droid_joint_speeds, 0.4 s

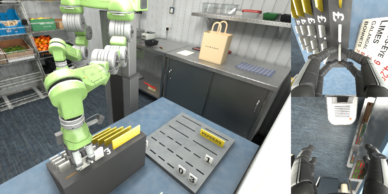R joints -33 -58 96 81 105 165 47, 314 -48 162, 0 0 -100, 0 100 0, 126, tips 18 -74 147, 18 74 147, -18 74 147, -18 -74 147. L joints 29 57 31 16 49 -131 -84, 627 491 228, 2 -2 -100, 23 97 -1, 9, tips 19 12 146, 18 -13 147, -18 -9 146, -18 10 145. Torso joints 763. Base. Camera 814 840 678, -72 -46 -52, -56 83 4

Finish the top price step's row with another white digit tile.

[0.00, 0.00, 0.00, 0.00, 0.00, 0.00, 0.00, 0.00, 0.000, 0.000, 0.000, 0.000, 0.000, 0.000, 0.000, 0.000, 0.000, 0.000, 0.000, 0.000, 0.04, -0.05, 0.25, -0.08, 0.13, -0.18, 0.20, 0.88, 0.000, 0.006, -0.001, 0.000, -0.006, 0.001, 0.000, -0.010, 0.002, 0.000, 0.009, 0.002, -0.001, 0.000, 0.000, 0.000]
